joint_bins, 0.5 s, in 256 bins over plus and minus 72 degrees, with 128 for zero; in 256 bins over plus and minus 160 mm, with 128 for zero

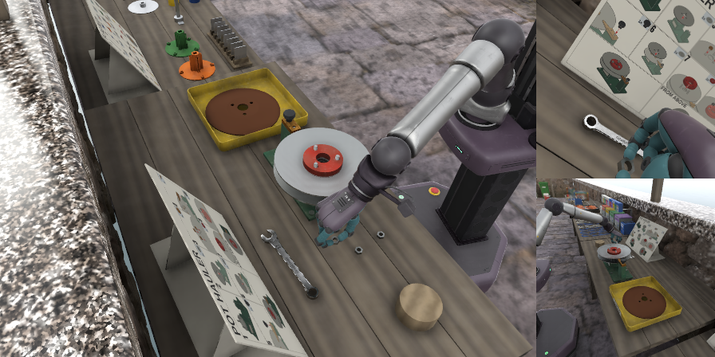R joints -40 45 -11 66 -8 35 27, 643 363 868, 0 0 -100, 97 23 0, 5, tips 18 32 107, 18 60 108, 6 45 63, -10 43 55, -22 42 51. Torso joints 536. Base. Camera 915 874 1674, -16 -66 -73, -98 22 1

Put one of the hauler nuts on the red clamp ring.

129 113 119 138 126 137 136 0 128 128 128 128 128 128 128 128 128 128 128 128 128 128 128 128 128 128 128
